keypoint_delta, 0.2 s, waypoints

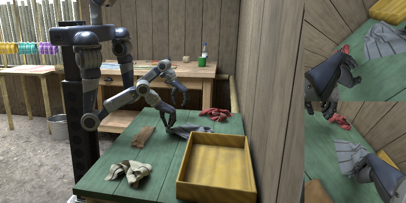R 67 517 1225, 3 100 1, 100 -3 9, 0, tips 13 38 125, 18 52 126, 4 51 125, -13 46 122, -28 49 109. L 145 478 1450, -9 99 -4, -93 -7 36, 33, tips 15 -23 124, 21 -71 125, 4 -71 125, -13 -72 122, -28 -73 109. Base. Camera 580, -1 30 95, 100 2 0

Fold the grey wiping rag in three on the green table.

R500500500t504528488i501483494m501493496l500500500 L506506486496499502505499499t500501500i500499500m500499500r500499500l500499500 B500500500
